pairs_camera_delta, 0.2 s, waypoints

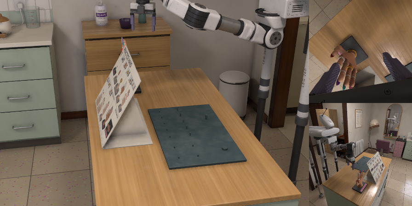R -54 -359 2001, 0 90 43, 97 10 -21, 90. Base. Camera 825, 0 -90 -43

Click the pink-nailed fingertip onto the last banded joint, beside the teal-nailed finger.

position x=-2 y=-5 z=-3 rotation rx=+0.0 ry=-0.2 rz=-0.1 | base forward=+0 left=+0 turn_left=+0.0
